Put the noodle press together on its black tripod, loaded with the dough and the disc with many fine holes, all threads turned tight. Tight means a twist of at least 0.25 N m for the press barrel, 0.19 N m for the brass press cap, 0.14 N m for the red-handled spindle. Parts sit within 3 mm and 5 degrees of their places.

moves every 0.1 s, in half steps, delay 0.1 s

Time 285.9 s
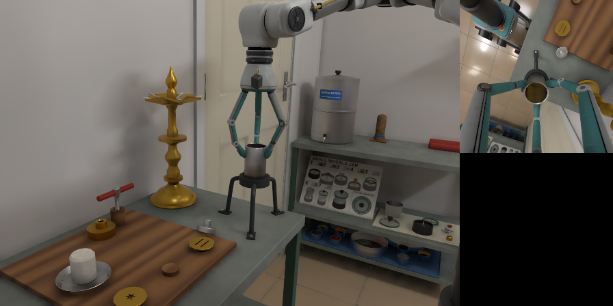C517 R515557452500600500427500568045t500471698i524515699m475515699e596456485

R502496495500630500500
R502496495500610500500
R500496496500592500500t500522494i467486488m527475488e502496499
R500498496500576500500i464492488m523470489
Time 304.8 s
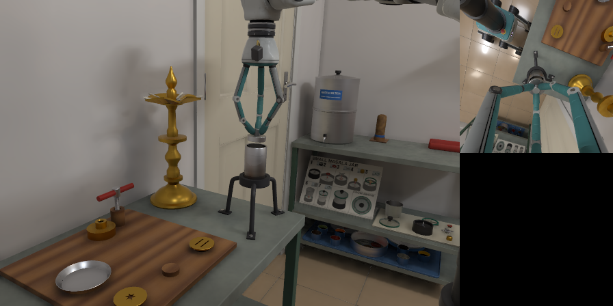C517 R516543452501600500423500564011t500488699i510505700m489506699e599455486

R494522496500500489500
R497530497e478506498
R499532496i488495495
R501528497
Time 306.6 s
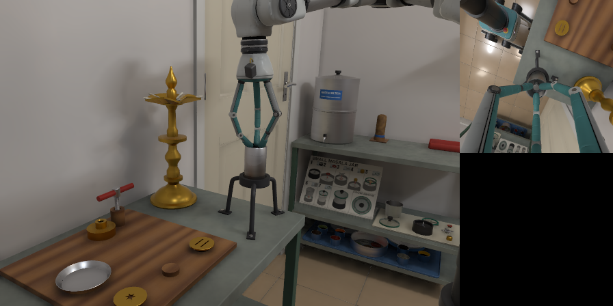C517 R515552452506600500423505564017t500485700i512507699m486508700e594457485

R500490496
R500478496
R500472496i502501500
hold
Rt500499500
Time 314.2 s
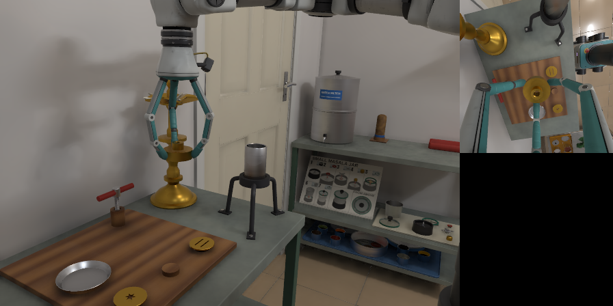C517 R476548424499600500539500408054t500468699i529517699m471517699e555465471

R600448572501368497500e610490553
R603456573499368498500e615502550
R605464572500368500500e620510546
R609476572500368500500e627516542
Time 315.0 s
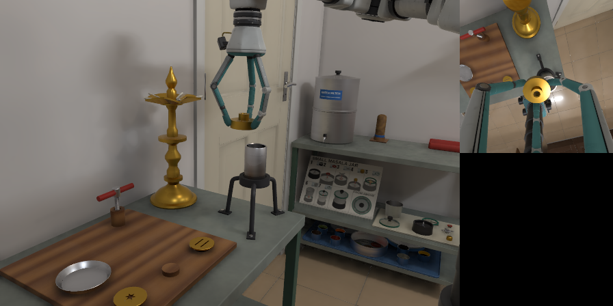C517 R507538448499600500598501519054t500468699i529517699m471517699e593467487

R525540509499484498500
hold
hold
hold
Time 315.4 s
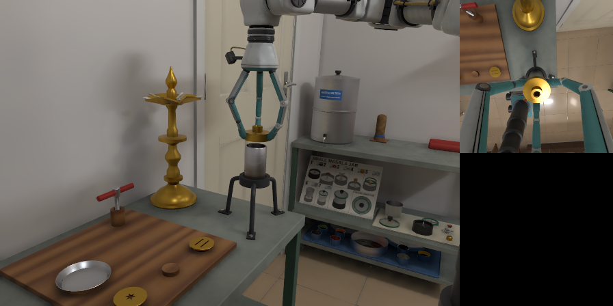C517 R516546452500600499591500540054t500468699i529517699m471517699e600471489

hold
R498506494
R498514494
R498520494
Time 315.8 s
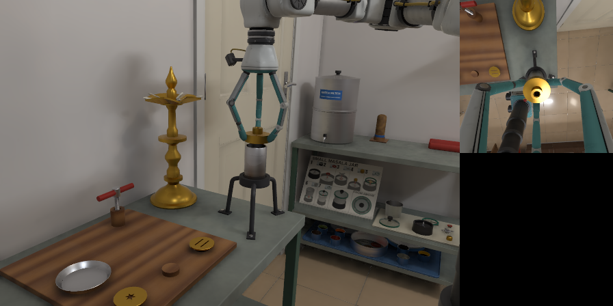C517 R516547452500600499591500540054t500468699i529517699m471517699e600471489

R499520496i477488494m523487493
R499516496
R499510496501506502500
R499504498501530502500
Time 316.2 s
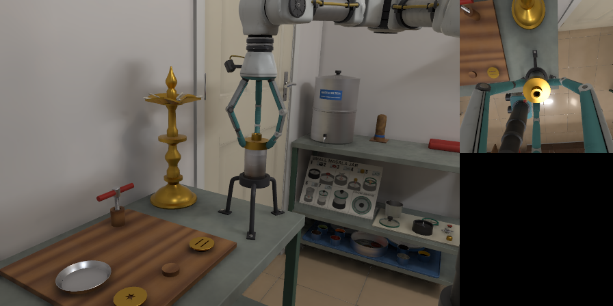C517 R515551452500600499592500540054t500467699i529517699m471517699e599473489

R501500497501560502500
R501500497500598500500e504500500
R499500498500626500500
R500500500500644500500e506494500
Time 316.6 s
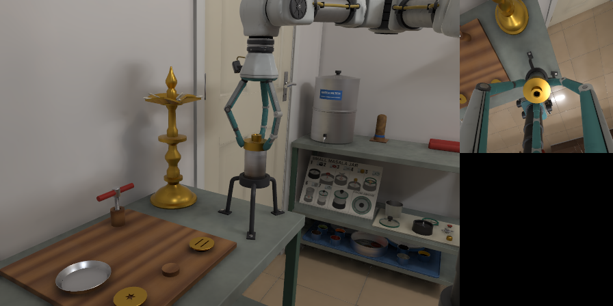C517 R515551452500600499600500504053t500467699i529517699m472517699e599473489

R502500499500652500500
R502500499501654502500
R502500499501654502500e507498501
R502500499501654502500
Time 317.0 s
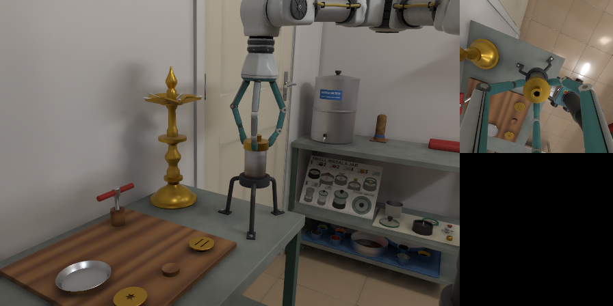C517 R515551452499600500569501428053t500468699i529517699m472517699e599472489

R502500499500654500500
R502500499500656500500e505496502
R504500499500656500500
R503500497501656502500
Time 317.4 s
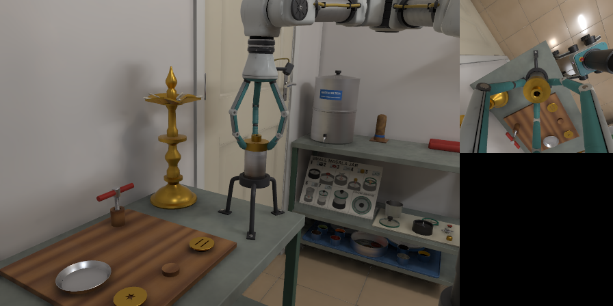C517 R515552452499600501489501401053t500468699i529517699m472517699e600472489

R503500497501654502500e505500502
R503500497501654502500
R503500497500654500500t500514497i477489493m522486493e500498500
R503500497500656500500
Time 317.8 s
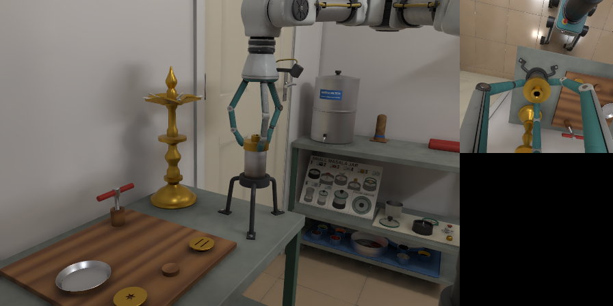C517 R516552452499600501417500445053t500468699i529517699m472517699e599472489

R501500497500656500500e501496502
R501500497501656502500
R500500496501656502500
R500500496501654502500
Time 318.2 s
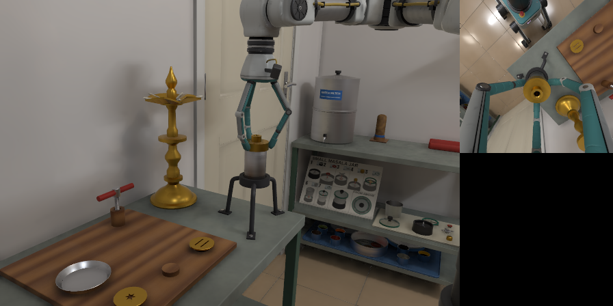C517 R516552452500600501404500529053t500468699i529517699m472517699e599471489

R500500496498654501500
R501500497498654501500
R501500497500656500500
R501500497500656500500
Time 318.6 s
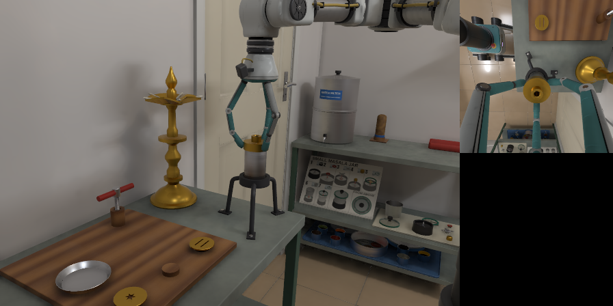C517 R516552452500600501451500587053t500468699i529517699m472517699e599472489

R499500496500652500500
R499500498501636502500
R501500497501612502500
R501498497500574500500
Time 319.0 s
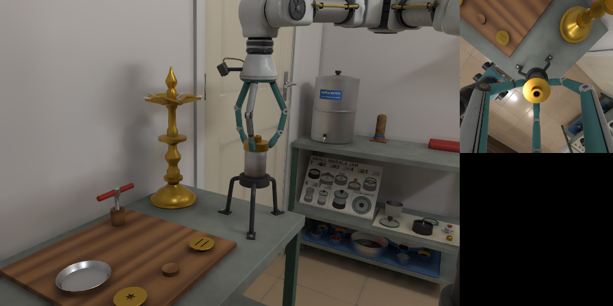C517 R515552452500600500541500591053t500467699i529517699m472517699e598473489

hold
hold
hold
hold
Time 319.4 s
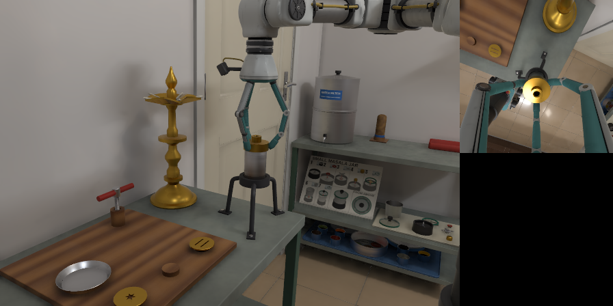C517 R515552452501600500561500579053t500467699i529517699m472517699e599473489

Ri476490494
R501500497t500507499i488495498m511493497
Rt500499500i500499500m500500501
Ri501500500m499500500
Rt500499500i501501500m499501500
Rt500499500i501501500m499501500
Rt500498500i502502500m498501500
Rt500493500i505503500m494503500
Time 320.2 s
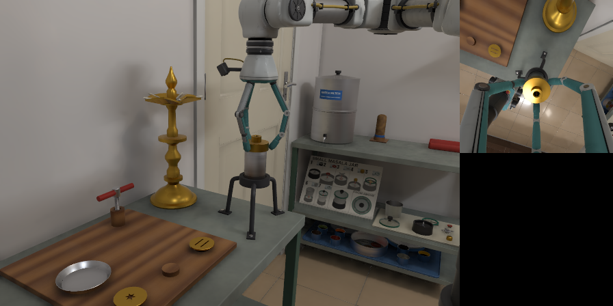C517 R516552452501600500561500579059t500464699i532518699m470518700e599474489

hold
hold
hold
R500496496501486502500
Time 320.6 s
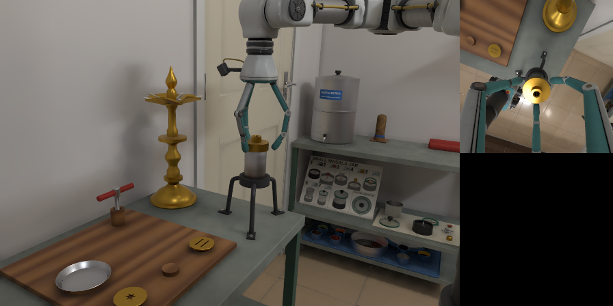C517 R516552452501600500561500579070t500458699i536521699m464521700e599474489

R500496496501458502500
R500496496500422500500t500500501
R499498498500386500500
R499498498500364500500
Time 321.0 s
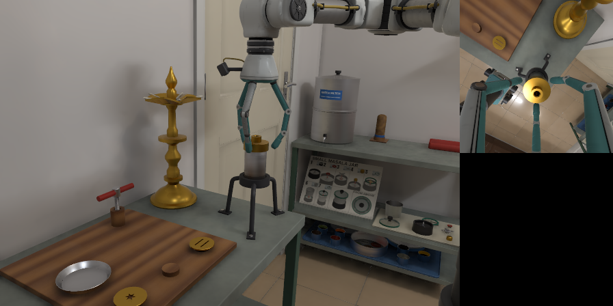C517 R516552452500600500538500593071t500458699i536521699m464521699e599474489

R499498498500352500500
R501496497500348500500
R501496497500348500500
R501496497500346500500
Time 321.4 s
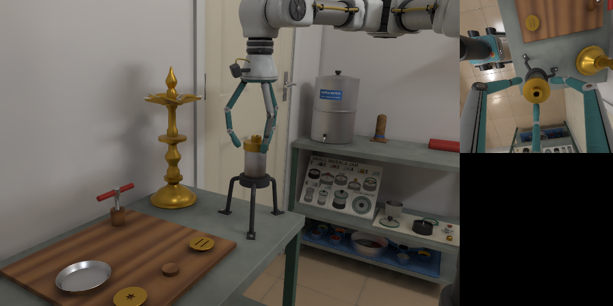C517 R515552452500600500457500590071t500458700i536521699m464521699e599476489

R501496497500346500500
R501498497500346500500
R501498497500346500500e504456499
R501496497500346500500
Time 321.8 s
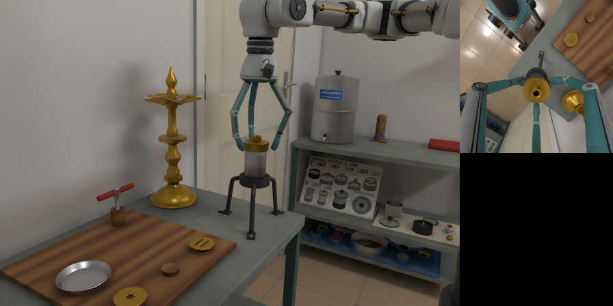C517 R515552452500600500403500526071t500458700i536521699m464521699e599477489

R499494498501346502500
R500496496500348500500e504492500
R501498497502348499500
R501498497502358499500
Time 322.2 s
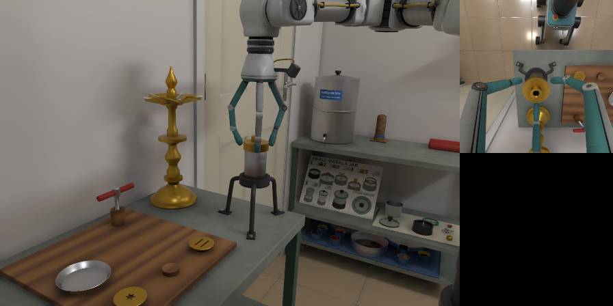C517 R515552452500600500418500443071t500458700i536521699m464521699e599472489

R501496497502374499500e505500502
R501498497500408500500
R501498497500446500500
hold
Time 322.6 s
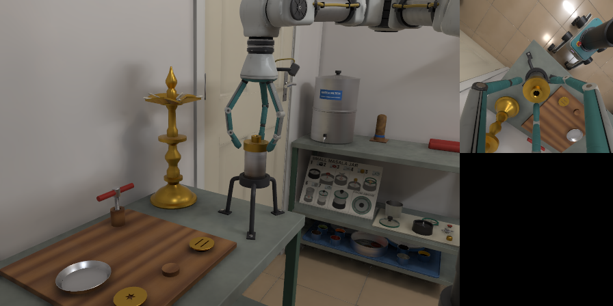C517 R515552452500600500467500406071t500458700i536521699m464521699e599472489

hold
hold
hold
Rt500503500i498499500m502499500
Rt500505500i496498500m504497500
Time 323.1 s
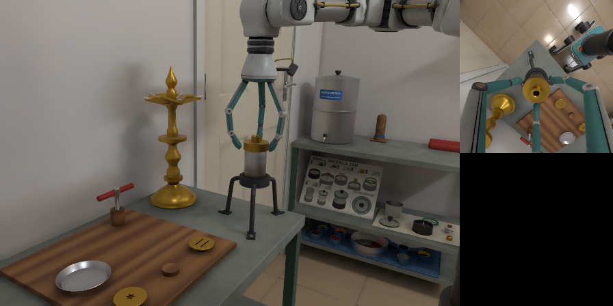C517 R515552452500600500477500403071t500458700i536521699m464521699e599472489

Rt500505500
Rt500506500i496498500m504497500
Rt500506500i496498500m505498500
Rt500506500i496498500m505498500
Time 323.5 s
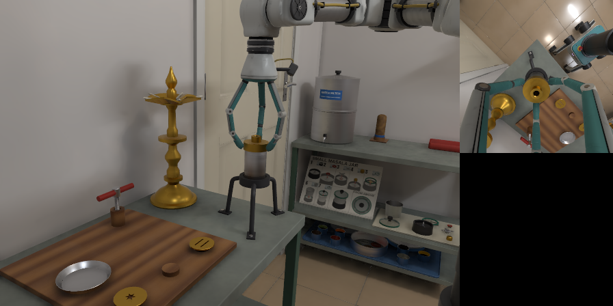C517 R515552452500600500477500403059t500465700i532518699m468518700e599472489

Rt500501499i496498500m501500500
Rt500504499m504498499
Rt500511497i489493497m512493497
Rt500518496i481489495m520488494
R500496496500504500500t500519496i479487494m522487494
R500496496500528500500t500518496
R500496496500558500500
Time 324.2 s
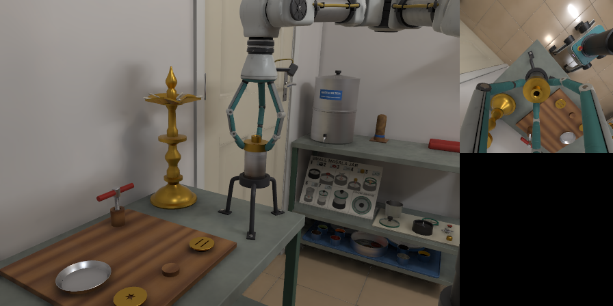C517 R515552452500600500476500403054t500467699i529517699m471517699e599472489

R500496496500596500500i479488494
R500496496500624500500e505496502
R500496496500642500500
R500496496500650500500
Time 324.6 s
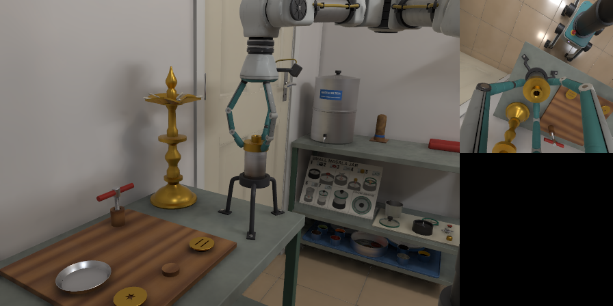C517 R515552452500600500436500423053t500467699i529517699m471517699e599472489

R500496496501654502500e503498501
R500496496501654502500
R500496496501654502500e508494499
R499496496500654500500
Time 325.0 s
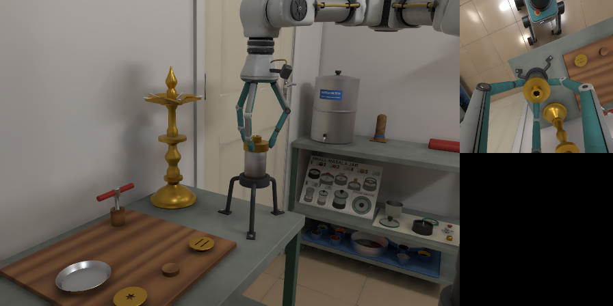C517 R516552452500600501400500498053t500467699i529517699m471517699e599471489

R499496496498654501500
R499496498498654501500e506498500
R499496498501654502500
R499496498501654502500
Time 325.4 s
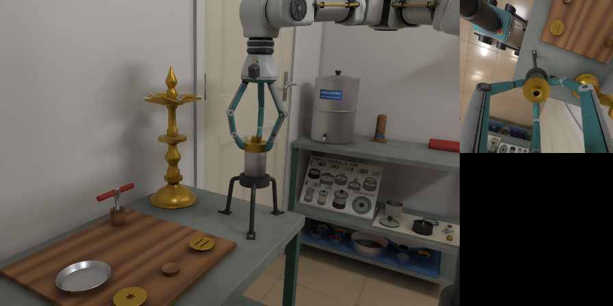C517 R516552452500600500434500575053t500467699i529517699m471517699e599471488

R499496498501654502500e506498500
R499496498501650502500
R499496498501634502500
R499496498500610500500e504498500
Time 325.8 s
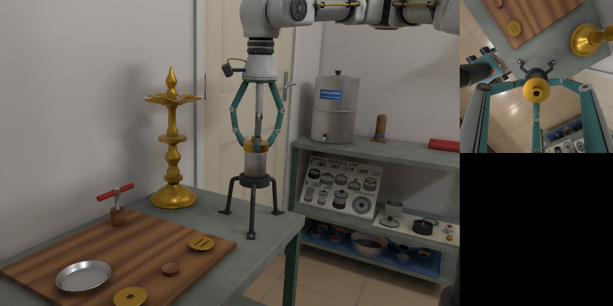C517 R515552452500600500514500599053t500467699i529517699m471517699e599470488

R501496497500572500500
R501496497500538500500i479488494m520486494
hold
hold
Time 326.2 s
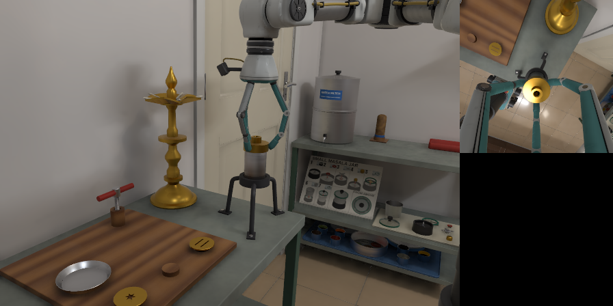C517 R515552452500600500559500581053t500468699i529517699m471517699e599470488

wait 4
R501494497
hold
hold
Rt500509498i489494497m511493497
Rt500501500i500500501m500500501
Rt500499500i501500500m499500500
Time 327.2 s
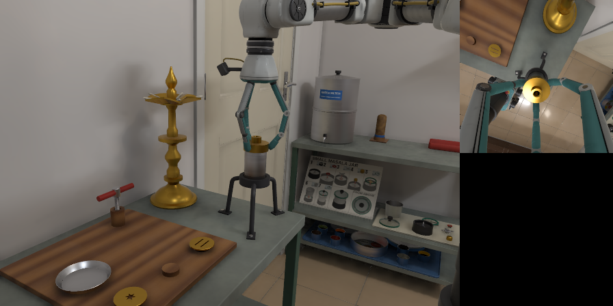C517 R515552452500600500560500580054t500467699i529517699m471516699e599470488

Rt500499500i501501500m499501500
Rt500498499i502501499m499501499
Rt500498500m498501500
Rt500493500i505503500m495503500
R501498497
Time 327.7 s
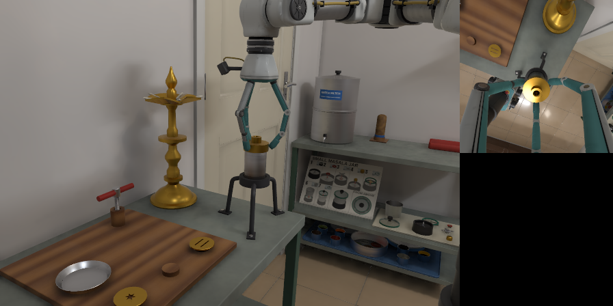C517 R515552452500600500560500580060t500464699i532519699m468518699e599470488

Rt500496500
hold
R501498497500486500500
R501498497500460500500
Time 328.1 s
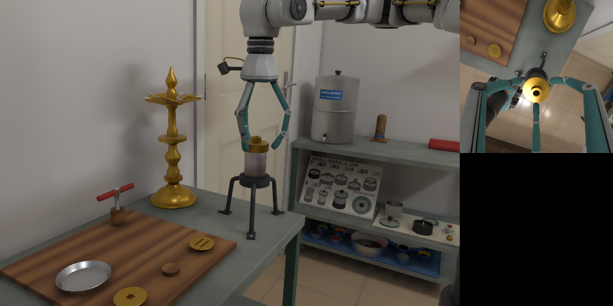C517 R515552452500600500560500580070t500458699i536521699m464520699e599470488

R501498497500424500500
R501498497500392500500
R500498496500370500500e506500500
R499496496502358499500
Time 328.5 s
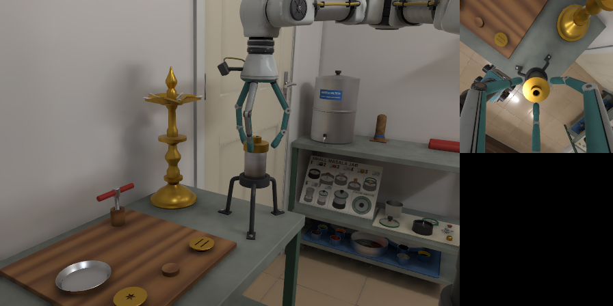C517 R516552452500600500529500596070t500458699i536521699m464520699e599471488

R499496496502354499500
R501496497502352499500e504504500
R501498497500352500500
R501498497500352500500
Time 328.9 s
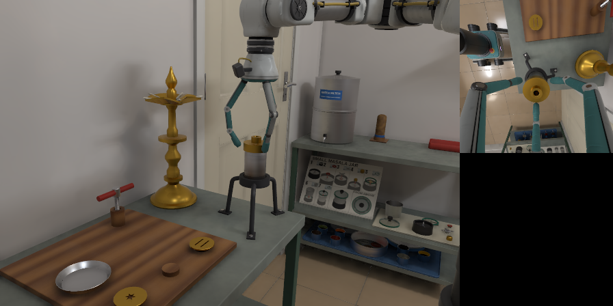C517 R515552452500600501460499592070t500458699i536521699m464520699e599471488

R501498497500352500500e505504502
R501498497501352497500
R501498497501352497500
R500498496502352499500e503504501
